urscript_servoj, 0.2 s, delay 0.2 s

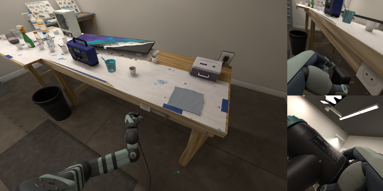R joints 128 119 89 117 60 -69 -95, 272 -337 1103, 10 74 -66, 48 55 69, 59, tips 13 5 104, 19 82 106, 3 72 105, -12 68 104. L joints 18 24 125 103 -78 52 -104, 551 210 809, 85 -24 -46, -25 -97 3, 21, tips 12 -16 105, 12 -61 105, 5 -38 54, -9 -35 48. Torso joints 688. Base. Head 18 44. Camera 131 23 1425, 68 22 -70, 31 -95 0
servoj([2.2281, 2.0844, 1.5556, 2.0406, 1.0507, -1.1966, -1.6567]) # right
rq_move(67) # right
set_thumb([0.013, 0.005, 0.104]) # right
set_index([0.019, 0.082, 0.106]) # right
set_middle([0.003, 0.072, 0.105]) # right
set_ring([-0.012, 0.068, 0.104]) # right
servoj([0.3196, 0.4228, 2.1743, 1.7986, -1.3658, 0.8998, -1.8065]) # left
rq_move(190) # left
set_thumb([0.012, -0.016, 0.105]) # left
set_index([0.012, -0.061, 0.105]) # left
set_middle([0.005, -0.038, 0.054]) # left
set_ring([-0.009, -0.035, 0.048]) # left
set_torso([0.688])
set_base([0.000, 0.000, 0.0000])
set_head([0.3142, 0.7688])

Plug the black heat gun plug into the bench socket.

servoj([2.2238, 2.0795, 1.5673, 2.0410, 1.0593, -1.1967, -1.6513]) # right
rq_move(116) # right
set_thumb([0.018, 0.056, 0.086]) # right
set_index([0.016, 0.058, 0.108]) # right
set_middle([0.004, 0.059, 0.102]) # right
set_ring([-0.011, 0.060, 0.103]) # right
servoj([0.3450, 0.3463, 2.1970, 1.6949, -1.4088, 0.9296, -1.9015]) # left
rq_move(238) # left
set_thumb([0.011, -0.023, 0.104]) # left
set_index([0.014, -0.055, 0.104]) # left
set_base([0.000, 0.000, 0.0002])
